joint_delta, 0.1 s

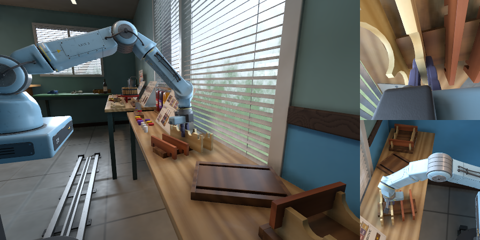R joints -13 63 -18 79 5 46 53, 676 7 787, 3 -10 -99, -96 -28 0, 11. Torso joints 530. Camera 376 -738 1025, 33 92 -21, 94 -34 0

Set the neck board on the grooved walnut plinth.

R513467499506480527469489
